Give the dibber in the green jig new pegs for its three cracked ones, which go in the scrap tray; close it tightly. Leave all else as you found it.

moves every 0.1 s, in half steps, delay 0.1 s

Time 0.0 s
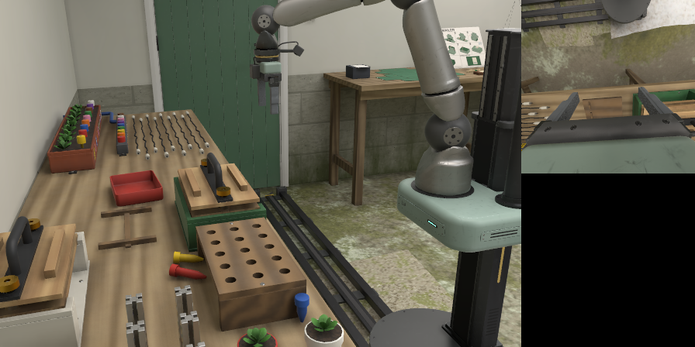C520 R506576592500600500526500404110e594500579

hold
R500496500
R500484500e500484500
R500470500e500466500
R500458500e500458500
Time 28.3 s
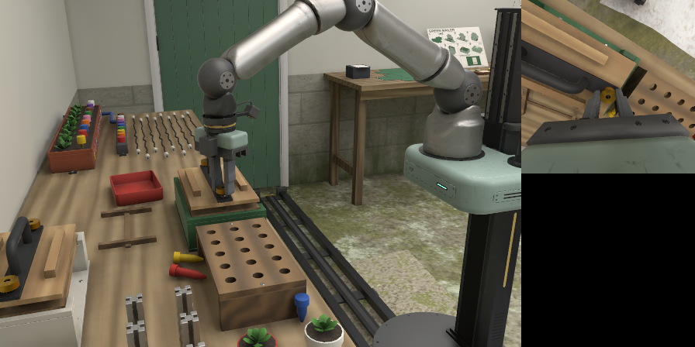C520 R480598495500600500587500451027e551510544

R500500500499384498500
R500500500500382500500
R500500500500382500500
R500500500500384500500
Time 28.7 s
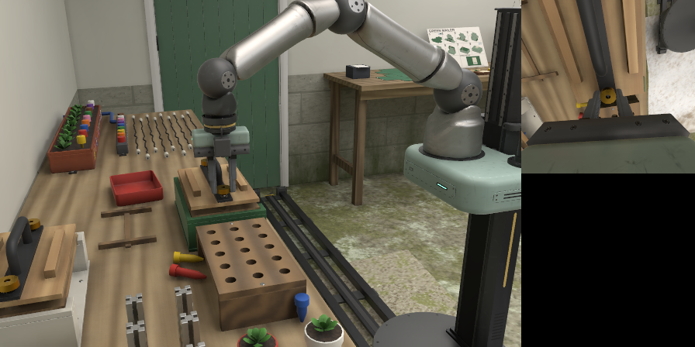C520 R480598495500600500592500538027e548512549

R500500500500384500500
R500500500500384500500
R500500500500394500500
R500500500500410500500
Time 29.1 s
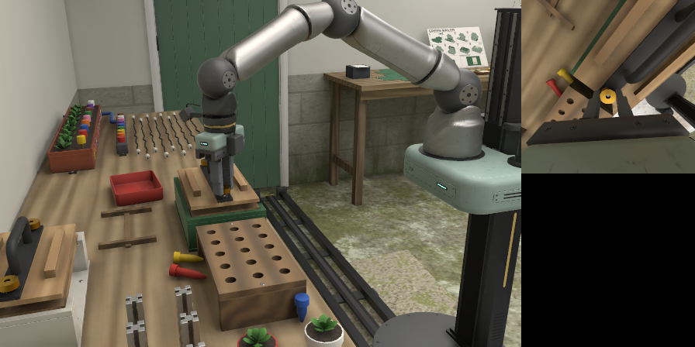C520 R480598495500600500531500595027e545515553

R500500500500438500500
R500500500500474500500e495508509
hold
hold
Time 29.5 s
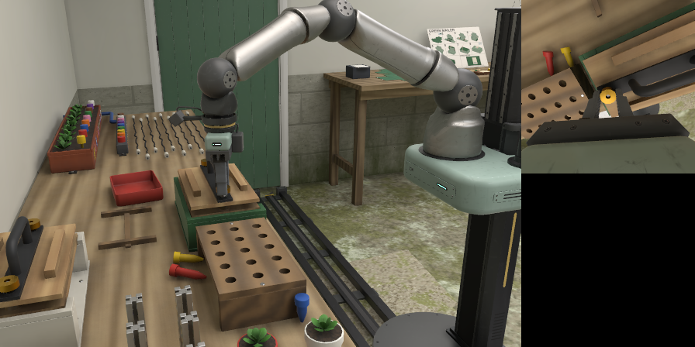C520 R480598495500600500504500600027e544517555

R500500500500500500500
R500500500500500500512
hold
hold
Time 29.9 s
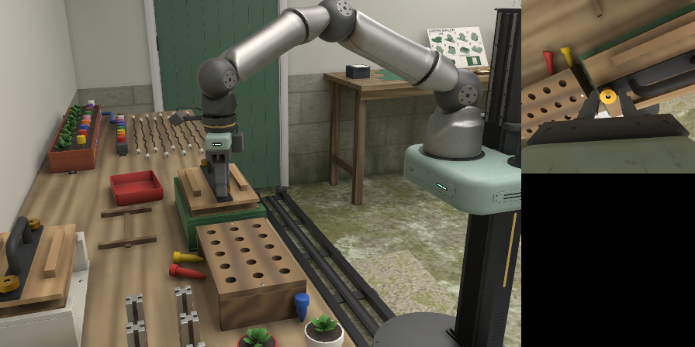C520 R480598495500600500504500600039e544517555

hold
R502500499500516500500
R502500499500546500500
R500500500500576500500
R500500500500600500500
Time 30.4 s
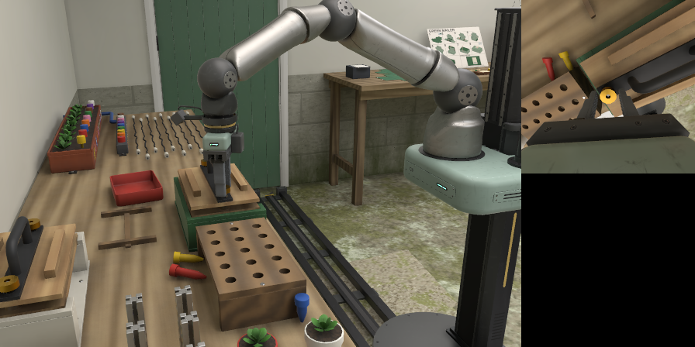C520 R481598495500600500520500598039e545516554

R500500500500614500500
R500500500500616500500
R500500500500616500500
R500500500500618500500
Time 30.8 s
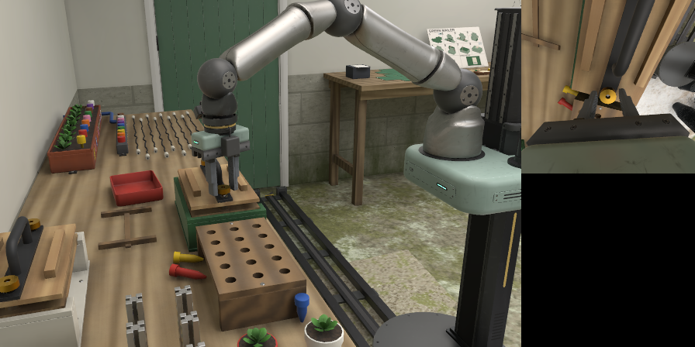C520 R481598495500600500591500542039e548512549

R500500500500616500500
R500500500500616500500
R500500500500616500500
R500500500500616500500
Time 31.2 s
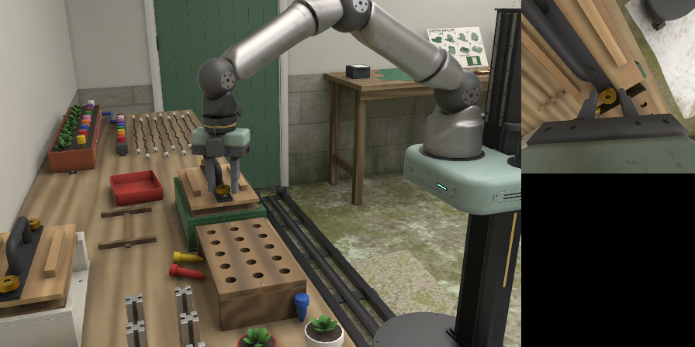C520 R481598495500600500594500465039e551510544

R500500500500618500500
R500500500500618500500e509498482
R500500500500616500500
R498498501499616498500
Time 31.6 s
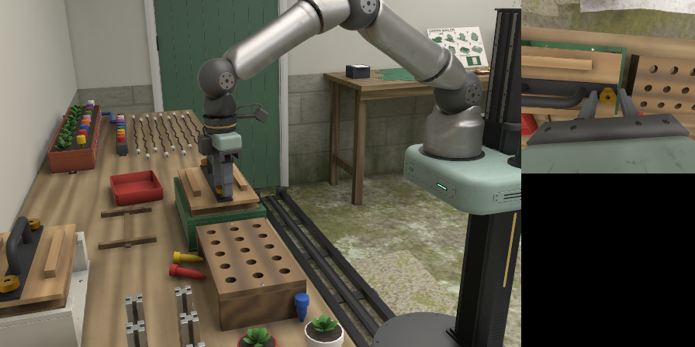C520 R481598495500600500520500402039e554509538

R502498499500616500500
R500502500500616500500
R500500500500616500500
R498500501500618500500
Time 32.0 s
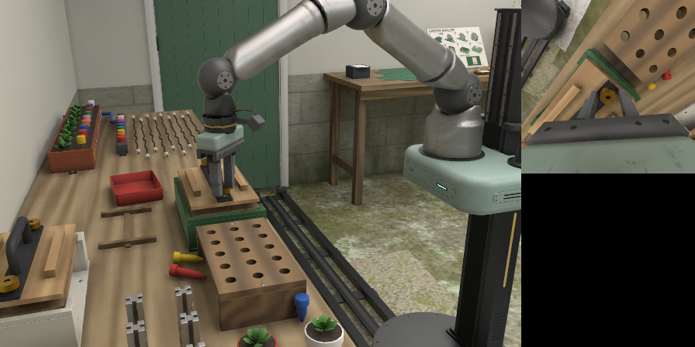C520 R481598495500600500436500423039e557509533

R500500500500616500500
R500500500500616500500
R500500500500618500500
R500500500500616500500
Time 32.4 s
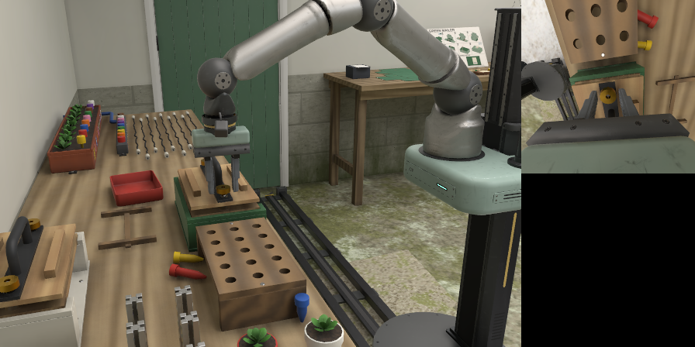C520 R480598495500600500400500502039e560510527

R500500500500606500500
R500500500500590500500
R500502500500560500500
R500502500500526500500
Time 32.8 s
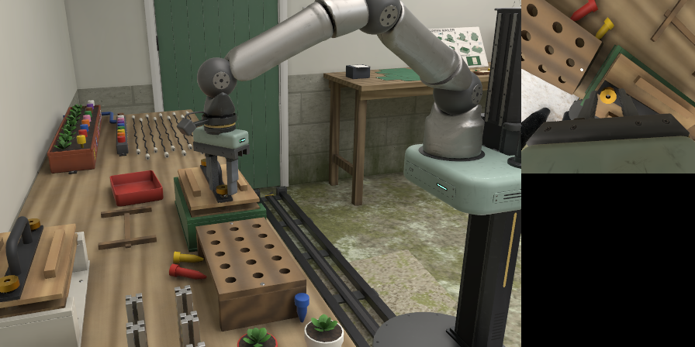C520 R480598495500600500424500565039e562511523

R500500500500506500484
hold
hold
hold
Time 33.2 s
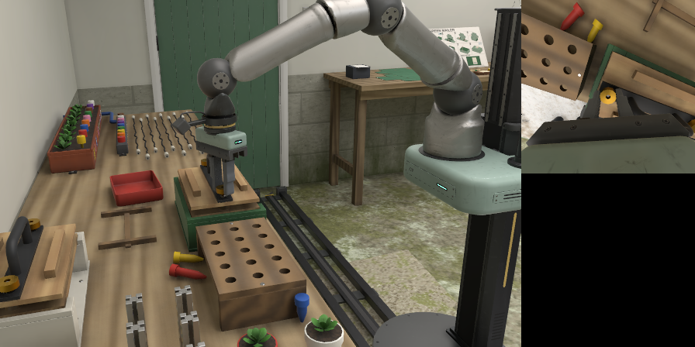C520 R481598495500600500432500574027e562511523

R500500500500482500495
R500500500500454500500
R500500500500426500500
R500500500500402500500
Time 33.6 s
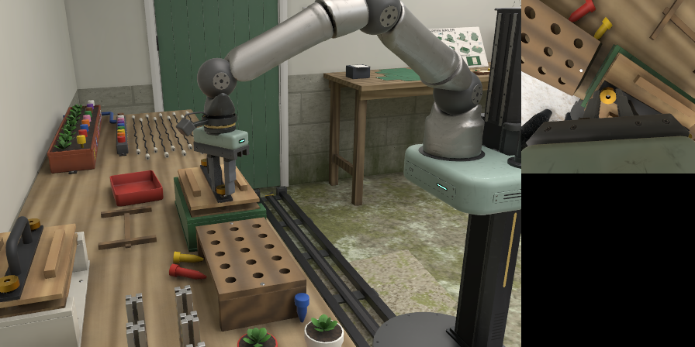C520 R481598495500600500412500548027e561510524

R500500500500390500500
R500500500500388500500
R500500500500388500500
R500500500500388500500
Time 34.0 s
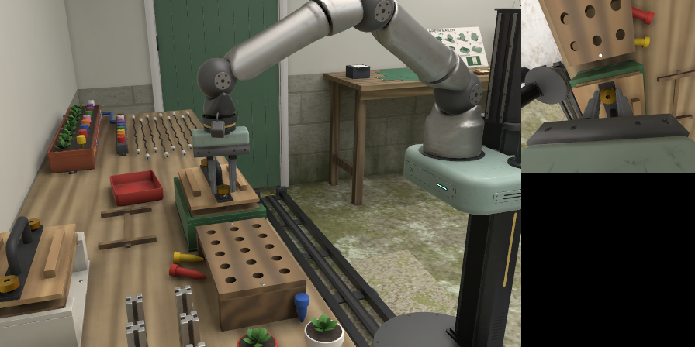C520 R481598495500600500403500476027e559510528

R500500500500388500500
R500500500500386500500
R500500500500386500500
R500500500500388500500
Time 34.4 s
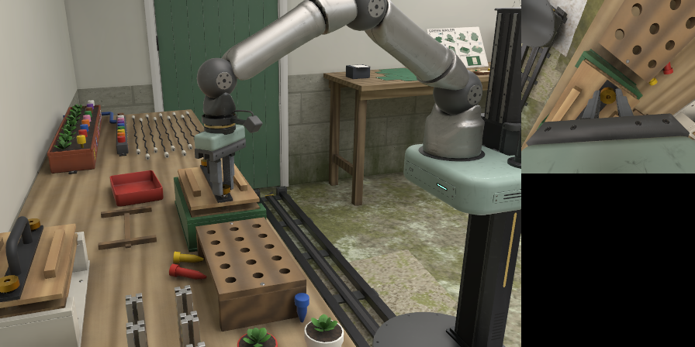C520 R480598495500600500466500406027e556509535

R500500500500388500500
R500500500500388500500
R500500500499388498500e484504531
R500500500499388498500
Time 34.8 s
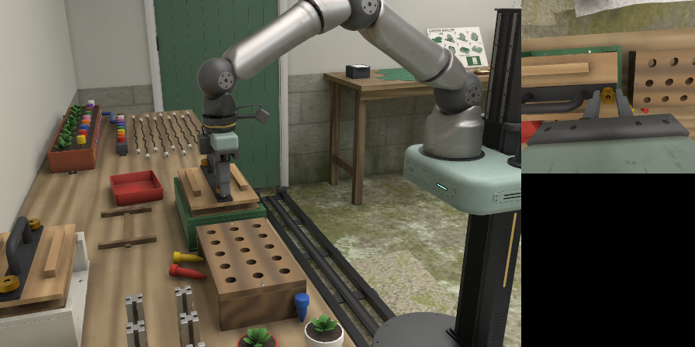C520 R480598495500600500539500408027e554509539

R500500500500386500500
R502500499500386500500
R502500499499386498500
R500500500499388498500
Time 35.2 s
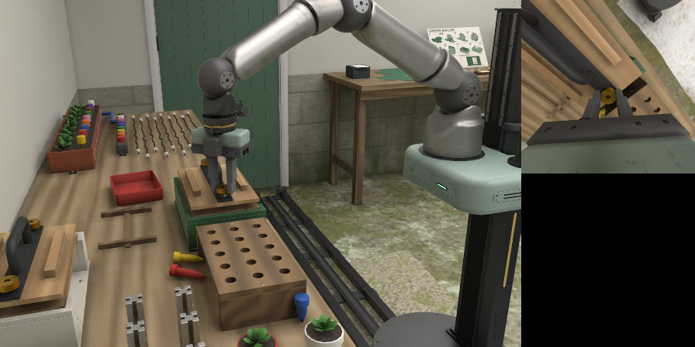C520 R480598495500600500598500482027e550511546

R500500500500388500500
R500500500500388500500
R502500499499396498500
R500500500499414498500
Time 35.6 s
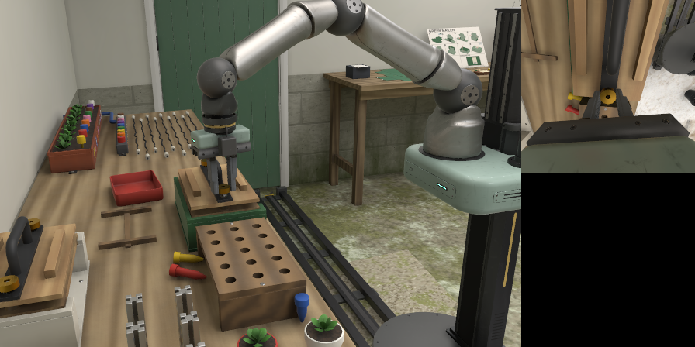C520 R481598495500600500585500553027e548513549

R500496500500442500500
R500494500498474501500
R500494500
R500496500500500500500
